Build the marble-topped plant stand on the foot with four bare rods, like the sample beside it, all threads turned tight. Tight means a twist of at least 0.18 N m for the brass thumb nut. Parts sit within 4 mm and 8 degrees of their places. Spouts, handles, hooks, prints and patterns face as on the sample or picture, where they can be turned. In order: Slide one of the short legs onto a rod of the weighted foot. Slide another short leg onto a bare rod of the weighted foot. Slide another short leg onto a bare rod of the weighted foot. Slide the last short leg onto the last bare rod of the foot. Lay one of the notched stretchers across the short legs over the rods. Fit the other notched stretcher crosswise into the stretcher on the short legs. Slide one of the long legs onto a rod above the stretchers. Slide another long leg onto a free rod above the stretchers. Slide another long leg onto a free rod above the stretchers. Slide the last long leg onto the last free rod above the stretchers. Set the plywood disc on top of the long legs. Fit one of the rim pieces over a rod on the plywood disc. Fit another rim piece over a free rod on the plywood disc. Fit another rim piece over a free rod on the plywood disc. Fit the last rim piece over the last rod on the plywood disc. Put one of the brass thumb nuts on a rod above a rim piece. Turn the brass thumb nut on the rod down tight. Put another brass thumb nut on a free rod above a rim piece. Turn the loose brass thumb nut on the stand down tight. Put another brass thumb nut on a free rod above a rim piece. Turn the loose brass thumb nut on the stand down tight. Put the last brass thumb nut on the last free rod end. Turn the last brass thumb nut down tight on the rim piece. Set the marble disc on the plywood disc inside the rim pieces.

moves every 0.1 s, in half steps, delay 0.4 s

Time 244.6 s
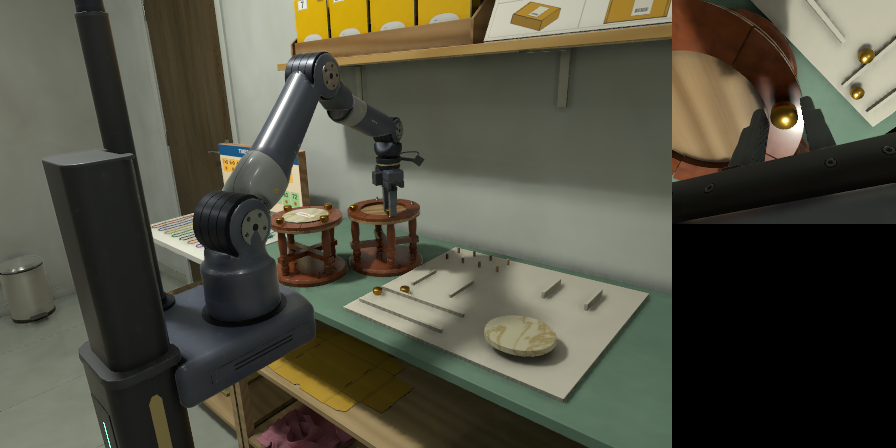C517 R530596575499600499545500411035e486499514

R499498497502378501500
R499498497502380501500
R499498497501380498500
R499498497501380498500
R499498497500380500500
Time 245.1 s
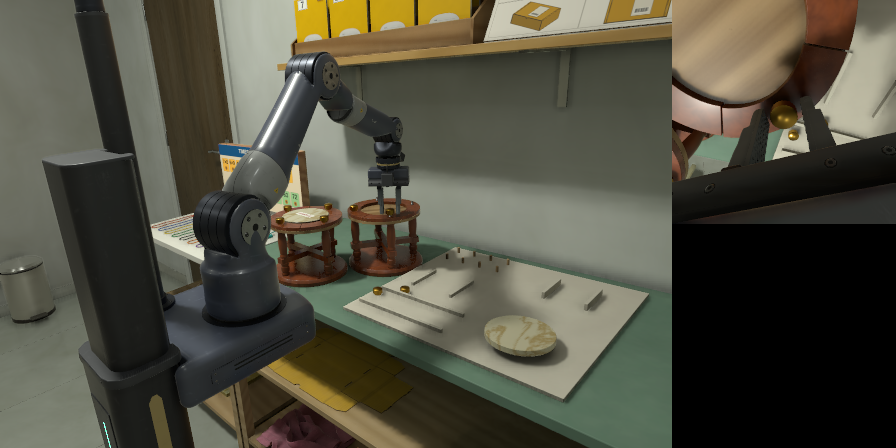C517 R530596575499600499600501503035e486499514

R501498498500380500500
R499498497500380500500
R499498497500378500500
R499498497500380500500
R499498497500386500465
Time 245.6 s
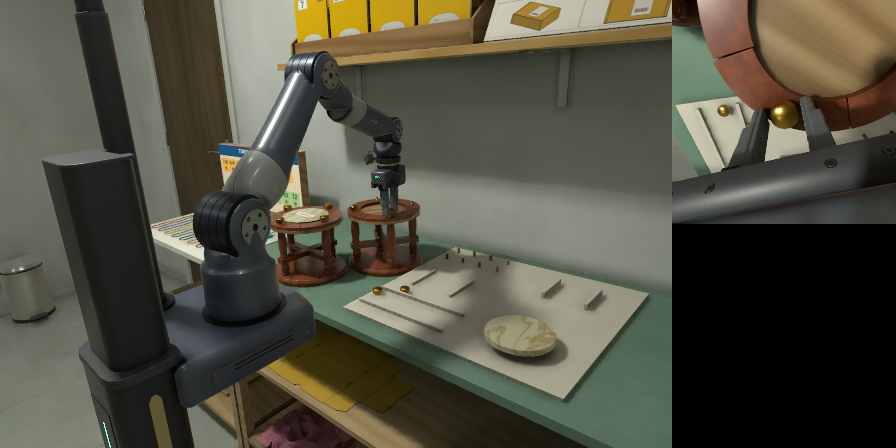C517 R530596575499600499532501595035e486499514

R499498497500422500500
R498498499502460501500
R499498497502486501500
R499498497500496500500
hold
